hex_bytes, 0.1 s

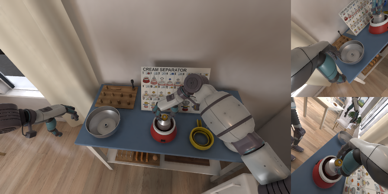R 68 646 407, -4 100 1, -100 -4 -1, 35, tips 21 30 153, 34 85 155, 9 86 155. L -422 591 340, 0 100 0, -42 0 -91, 76, tips 21 -9 153, 34 -106 154, 9 -106 154. Base. Camera 810, -4 76 65, 100 6 0

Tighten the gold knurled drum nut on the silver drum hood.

8068007FD8017FC7EAB678008008008008008008008008008008008008008008005A4800800800800800800800800800800800800
